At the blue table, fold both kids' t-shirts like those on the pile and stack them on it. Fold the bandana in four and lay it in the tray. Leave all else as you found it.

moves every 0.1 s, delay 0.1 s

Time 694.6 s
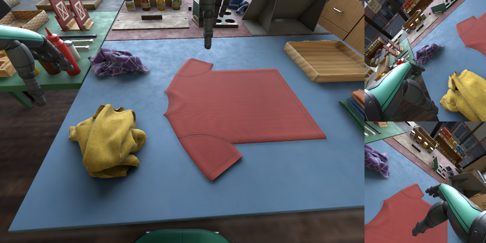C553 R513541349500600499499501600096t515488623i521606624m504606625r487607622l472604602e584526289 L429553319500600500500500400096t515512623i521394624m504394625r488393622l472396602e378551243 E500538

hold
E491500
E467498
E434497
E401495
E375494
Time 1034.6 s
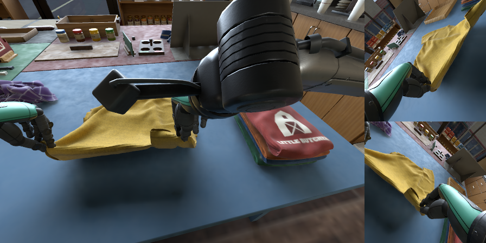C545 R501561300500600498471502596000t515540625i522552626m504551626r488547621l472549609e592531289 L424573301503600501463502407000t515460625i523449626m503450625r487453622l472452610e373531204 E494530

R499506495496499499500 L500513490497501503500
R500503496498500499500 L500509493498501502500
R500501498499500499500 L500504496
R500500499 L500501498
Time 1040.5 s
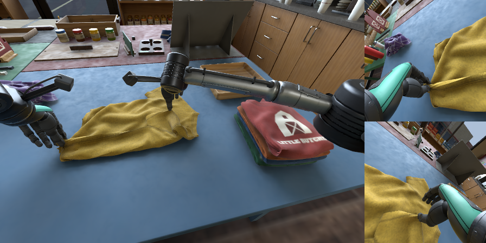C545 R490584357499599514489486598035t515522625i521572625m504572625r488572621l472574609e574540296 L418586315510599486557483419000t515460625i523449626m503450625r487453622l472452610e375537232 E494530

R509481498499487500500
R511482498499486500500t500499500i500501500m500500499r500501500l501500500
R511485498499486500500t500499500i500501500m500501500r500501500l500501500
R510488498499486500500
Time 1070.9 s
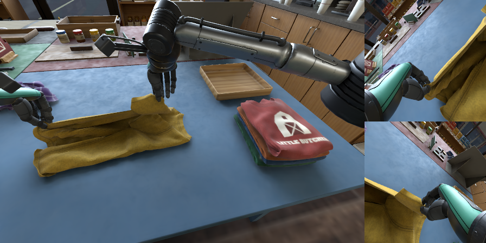C545 R483569342501600494479506598000t516541623i522555626m505553625r487548622l472550610e571528297 L405579324500600493500493400000t516460623i521447625m504447624r487452622l472449609e374535224 E494530

R501511485497502499500 L502503492498508500500
R501514485497502499500 L502505492498509500500
R502515486497501499500 L501506492498508500500
R502514487497501500500e503503500 L502505493498508500500
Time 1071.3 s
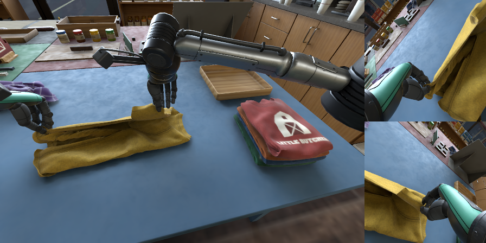C545 R484574336502600490481510598000t516541623i522555626m505553625r487548622l472550610e572530297 L405581321499600490488490401000t516460623i521447625m504447624r487452622l472449609e373535222 E494530

R501514488498502500500 L502505493498507500500
R501513490498502500500 L501505494498506500500
R500510492 L501504495498504500500
R500508494 L501503497499503500500
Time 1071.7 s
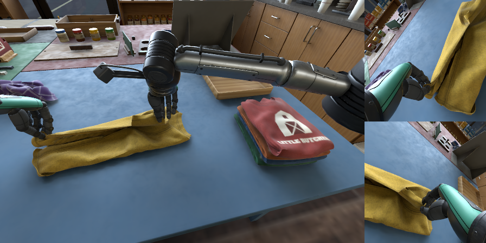C545 R484579330502599487484513598000t516541623i522555626m505553625r487548622l472550610e573531297 L406583318497599488477487403000t516460623i521447625m504447624r487452622l472449609e373534221 E494530

R500504497 L501501498499502500500
L500500499
hold
hold
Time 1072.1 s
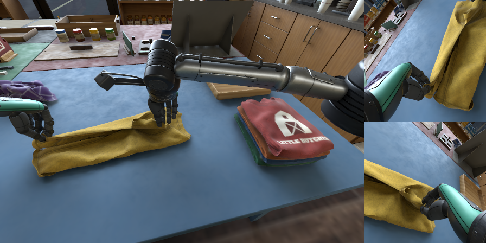C545 R484581329502599486484514598000t516541623i522555626m505553625r487548622l472550610e573532297 L406584317497599486474486404000t516460623i521447625m504447624r487452622l472449609e373535221 E494530

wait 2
R500498499503500500500 L499497502504499499500
R501497499506500501500 L498495504509497498500
R501497498509500501500 L497493505513495498500
R501497498511499502500 L498492505515495497500
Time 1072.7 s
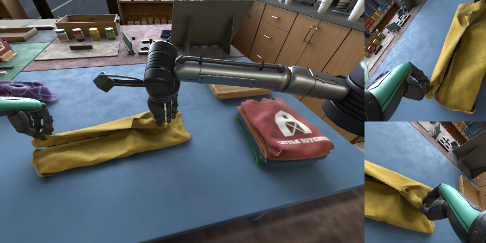C545 R484581329501600491484510598000t516541623i522555626m505553625r487548622l472550610e574532297 L406583318498600492476492403000t516460623i521447625m504447624r487452622l472449609e373534218 E494530

R501497498512499502500 L498492506516495496500
R502497498513499502500 L497492507518494496500
R502497498514499502500e506497498 L497492507519494497500
R501497497514499502500 L497493506519494498500
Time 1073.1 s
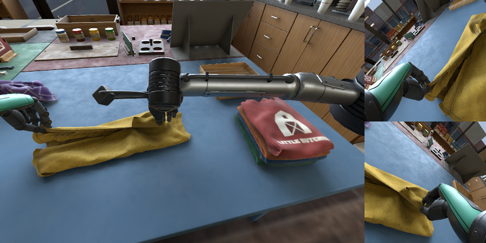C545 R485580329498600508482492598000t516541623i522555626m505553625r487548622l472550610e577532296 L405579322503599516485516403000t516460623i521447625m504447624r487452622l472449609e373532210 E494530

R500497497514499503500 L497494506518494498500
R501498498513500503500 L498495505516495498500
R501499498511500502500 L499497503513496498500
R501500498510499501500 L500498502511497499500
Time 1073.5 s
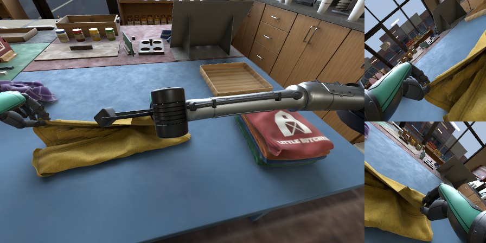C545 R485578329494596528482471594000t516541623i522555626m505553625r487548622l472550610e579532295 L403576325503591541493541409000t516460623i521447625m504447624r487452622l472449609e373531204 E494530

R501501498509499501500 L500500500509498500500
R501502498508499502500 L500502499507498500500
R500502497508500502500e499501500 L500505498506498499500
R500503497507500501500 L501508498505499499500
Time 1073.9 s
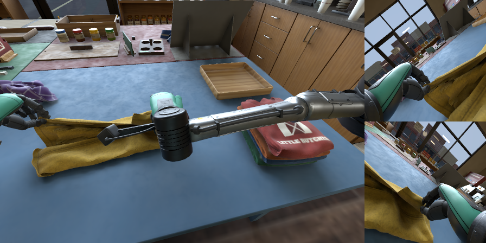C545 R485579328491591541482459589000t516541623i522555626m505553625r487548622l472550610e579534295 L403576326502585553497553415000t516460623i521447625m504447624r487452622l472449609e374531202 E494530

R500503496507499501500 L501509497505499500500
R500505495506499501500 L501510497504499500500
R500504496506500501500 L501509497504499500500
R500504496505500501500 L501509498503499500500
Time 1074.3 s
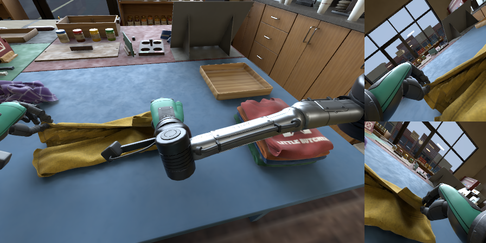C545 R485580327489586550482449584000t516541623i522555626m505553625r487548622l472550610e579535295 L404580325501581559498559419000t516460623i521447625m504447624r487452622l472449609e374533201 E494530

R500503496503500501500 L501507498
R500502497502500501500 L501506498501500500500
R501501499 L501503498501500500500
hold
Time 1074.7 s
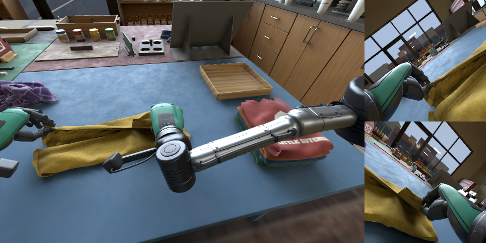C545 R485582326488583554483445582000t516541623i522555626m505553625r487548622l472550610e578537295 L404584325501579561499561421000t516460623i521447625m504447624r487452622l472449609e374534201 E494530

L500500500
hold
R500500500
R500501500499500499500 L501500498498500500500
R500502499498499499500 L502501496496500500500
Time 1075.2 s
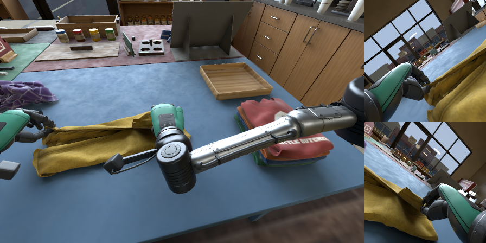C545 R485582326488583554483445581000t516541623i522555626m505553625r487548622l472550610e578537295 L404584324501579561499561421000t516460623i521447625m504447624r487452622l472449609e374534201 E494530

R500502499497499499500 L502502495495500500500
R500502499495500499500 L502502494494500501500
R501502499494500499500 L502502493493500501500
R501502499494500499500t501514495 L502502493492500500500e500499496
